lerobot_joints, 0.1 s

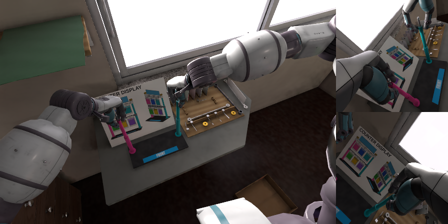R joints 134 20 -101 113 65 -69 77, 651 154 293, 0 -3 -100, 92 39 -1, 21, tips 21 38 153, 30 79 155, 5 79 154. L joints 104 89 -71 118 93 -58 0, 608 428 292, 0 -1 -100, -87 50 0, 17, tips 22 -37 153, 30 -75 154, 5 -75 154. Torso joints 429. Base. Camera 132 279 865, 63 -9 -77, -21 -98 -5
{"right_j1.pos": 133.6, "right_j2.pos": 19.8, "right_j3.pos": -100.7, "right_j4.pos": 112.6, "right_j5.pos": 65.4, "right_j6.pos": -69.4, "right_j7.pos": 77.0, "right_grip.pos": 18, "right_thumb_x.pos": 20.7, "right_thumb_y.pos": 38.1, "right_thumb_z.pos": 153.3, "right_index_x.pos": 30.0, "right_index_y.pos": 79.4, "right_index_z.pos": 154.6, "right_middle_x.pos": 5.4, "right_middle_y.pos": 79.3, "right_middle_z.pos": 154.1, "left_j1.pos": 104.4, "left_j2.pos": 89.0, "left_j3.pos": -70.5, "left_j4.pos": 118.2, "left_j5.pos": 93.2, "left_j6.pos": -58.3, "left_j7.pos": -0.4, "left_grip.pos": 15, "left_thumb_x.pos": 22.4, "left_thumb_y.pos": -37.3, "left_thumb_z.pos": 152.8, "left_index_x.pos": 30.3, "left_index_y.pos": -74.9, "left_index_z.pos": 154.4, "left_middle_x.pos": 5.1, "left_middle_y.pos": -75.3, "left_middle_z.pos": 154.3, "t1.pos": 428.9, "forward.pos": 0.0, "left.pos": 0.0, "turn_left.pos": 0.0}

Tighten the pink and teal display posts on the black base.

{"right_j1.pos": 133.1, "right_j2.pos": 23.8, "right_j3.pos": -101.3, "right_j4.pos": 111.3, "right_j5.pos": 72.1, "right_j6.pos": -55.1, "right_j7.pos": 52.8, "right_grip.pos": 9, "right_thumb_x.pos": 21.5, "right_thumb_y.pos": 43.6, "right_thumb_z.pos": 153.3, "right_index_x.pos": 30.0, "right_index_y.pos": 74.5, "right_index_z.pos": 154.6, "right_middle_x.pos": 5.4, "right_middle_y.pos": 74.8, "right_middle_z.pos": 154.7, "left_j1.pos": 104.4, "left_j2.pos": 89.0, "left_j3.pos": -70.4, "left_j4.pos": 122.8, "left_j5.pos": 79.3, "left_j6.pos": -61.2, "left_j7.pos": 23.8, "left_grip.pos": 18, "left_thumb_x.pos": 21.4, "left_thumb_y.pos": -37.0, "left_thumb_z.pos": 152.8, "left_index_x.pos": 29.8, "left_index_y.pos": -79.4, "left_index_z.pos": 154.4, "left_middle_x.pos": 5.1, "left_middle_y.pos": -77.1, "left_middle_z.pos": 154.3, "t1.pos": 429.8, "forward.pos": 0.0, "left.pos": 0.1, "turn_left.pos": 0.0}
